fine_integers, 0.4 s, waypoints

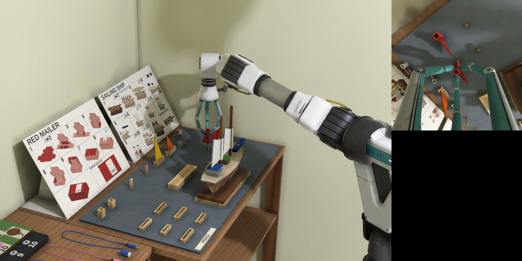R 38 -908 92, 0 0 -100, 49 87 0, 12, tips 0 -14 197, 10 5 198, -11 7 198. Base. Camera 1321 961 1118, -50 -76 -41, -84 54 1
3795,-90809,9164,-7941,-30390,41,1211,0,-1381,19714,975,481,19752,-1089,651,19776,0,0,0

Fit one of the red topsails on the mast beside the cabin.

7255,-84213,23219,-7921,-30386,15,0,0,-569,19447,-426,-108,19252,308,-175,19226,0,-14,0
